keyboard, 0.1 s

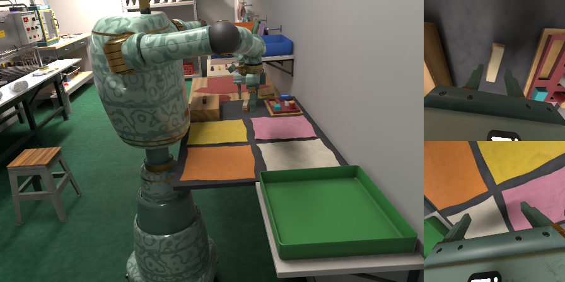R 132 414 1213, 0 100 0, 18 0 98, 110. L 136 518 1637, 0 100 0, 98 0 -18, 46. Base. Camera 583, -3 42 91, 100 7 0

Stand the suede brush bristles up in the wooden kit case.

L> f5 s1
